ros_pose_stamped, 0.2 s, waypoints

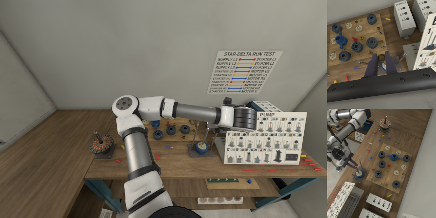R 696 -111 242, 66 18 -73, 25 -97 -1, 19. Base. Camera 254 21 624, 78 19 -59, 24 -97 0
pose: {position: {x: 0.6962, y: -0.1106, z: 0.2421}, orientation: {x: -0.922, y: -0.117, z: -0.367, w: 0.050}}
gripper: {position: 0.0186}
base: {forward: 0.0000, left: 0.0000, turn_left: 0.000}

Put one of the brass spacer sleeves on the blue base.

pose: {position: {x: 0.6964, y: -0.1106, z: 0.2178}, orientation: {x: -0.921, y: -0.116, z: -0.367, w: 0.049}}
gripper: {position: 0.0081}
base: {forward: -0.0002, left: -0.0001, turn_left: 0.000}
